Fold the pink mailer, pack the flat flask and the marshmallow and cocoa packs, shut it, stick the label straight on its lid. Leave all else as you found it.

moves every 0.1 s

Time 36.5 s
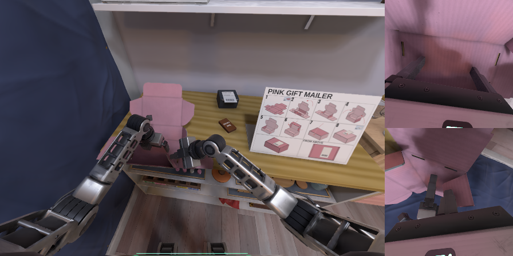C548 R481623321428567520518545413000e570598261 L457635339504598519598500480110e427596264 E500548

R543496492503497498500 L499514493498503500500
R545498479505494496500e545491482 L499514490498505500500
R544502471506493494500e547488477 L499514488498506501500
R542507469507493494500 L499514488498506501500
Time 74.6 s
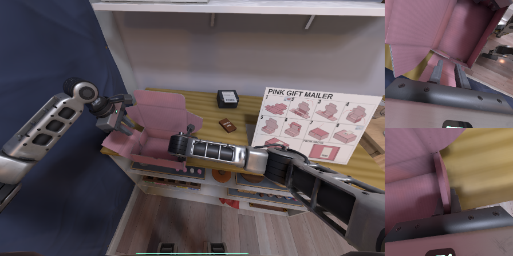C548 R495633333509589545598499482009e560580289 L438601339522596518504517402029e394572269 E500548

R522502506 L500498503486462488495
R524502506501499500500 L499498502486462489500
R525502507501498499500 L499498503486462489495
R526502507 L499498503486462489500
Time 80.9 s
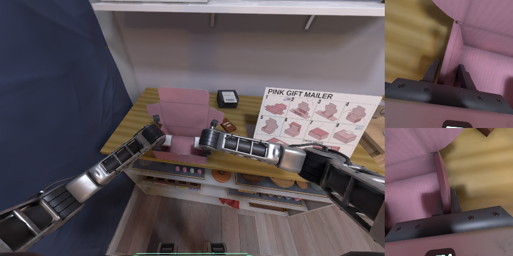C548 R519633339506589545599500486009e581576287 L463634347492587548599513493046e418591269 E500548

hold
L496509500499499501497
L496507500
L495505501500499502497
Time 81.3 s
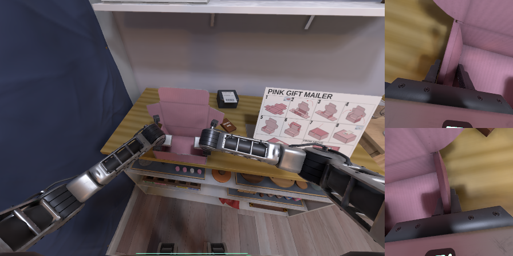C548 R519633339506589545599500486009e581576287 L463634347492588548599512493041e418591269 E500548

L496503501
L496501501501500501497
L496499501
L496498501501500502497
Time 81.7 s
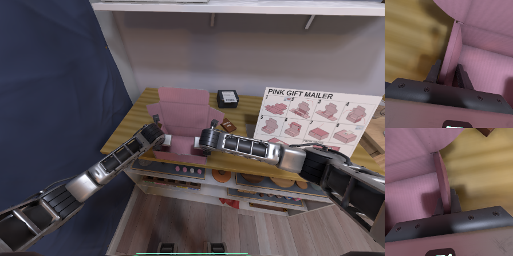C548 R519633339506589545599500487009e581576287 L463633347493588547599512493037e418591269 E500548

hold
L498500501501499501497
L498500501
L498501501500500501497
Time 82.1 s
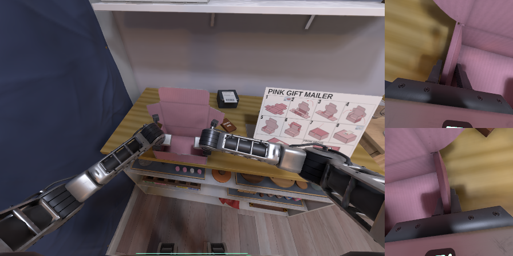C548 R519633339507589545599499487009e581576287 L463633347492588548599513493033e418591269 E500548

hold
L499501500501500501497
hold
L499502500500500500497
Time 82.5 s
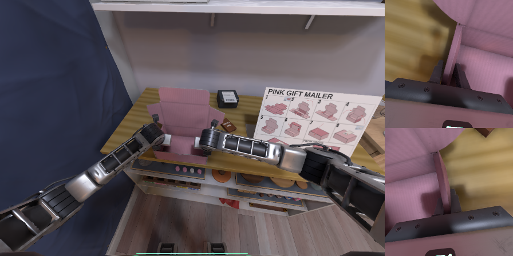C548 R519633339507589545599499487009e581576287 L463633347491587548599514493028e418591269 E500548

hold
L499502501500500501497
L499503501
L499506500
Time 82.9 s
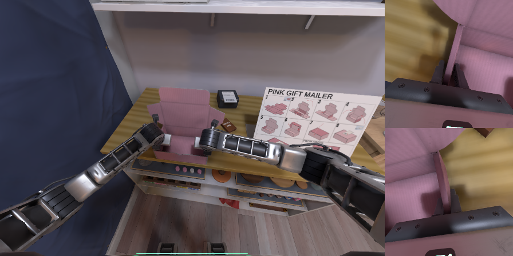C548 R519633339507589545599499487009e581576287 L463632347492587548599513492024e418590269 E500548

L499509500500499501500
L498511500
L498513500
L498513500500499502503
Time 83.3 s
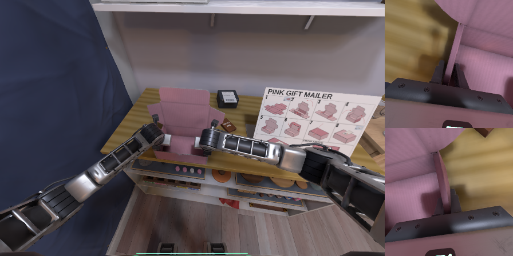C548 R519633340507589545599499486009e581576287 L463633348493587548599512492024e418591269 E500548

L498512500500499502497
L499510500500499501497
L498508500500499501497
L498506500
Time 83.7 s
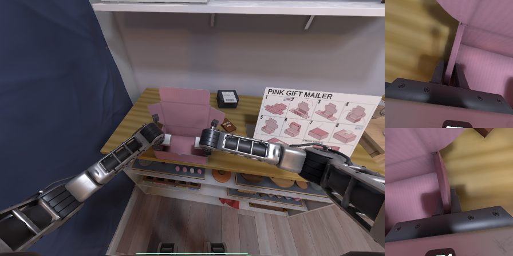C548 R519633339507589545599499486009e581576287 L463633348493588547599512492023e418591269 E500548

L498503500501499502497
L499502500502499502497
L500500500502500501500
L500501500501500501497
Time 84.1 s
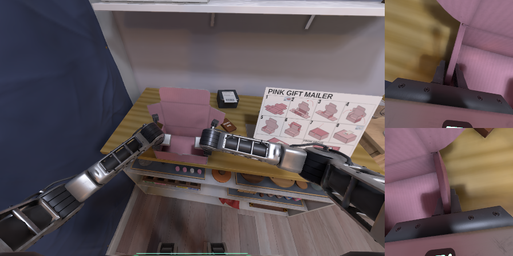C548 R519633339507589545599499487009e581576287 L462633347492588547599513493020e418591269 E500548

hold
L500501501501499501497
L500501501501499501497
R500500500500500500500 L500500500500500500497
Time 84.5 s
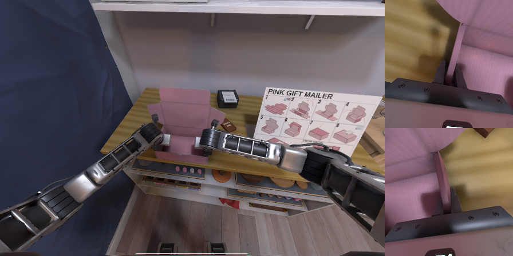C548 R520633339507589545599499487009e582576287 L462633347493588547599512492018e417591268 E500548

L500500500500500501497
L499501500500499502497
hold
R500500500500500500500 L500500500500500500497
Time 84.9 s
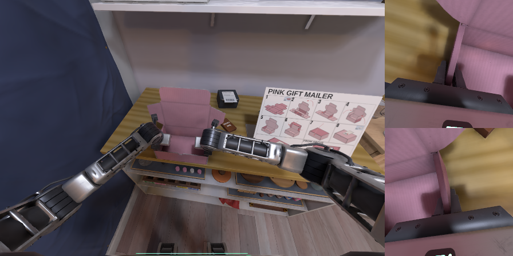C548 R520633339507589545599499487009e582576287 L463633347495588547599510491016e417590268 E500548

L500500500500500500497
L500501501500499502497
hold
L499501501501499503497
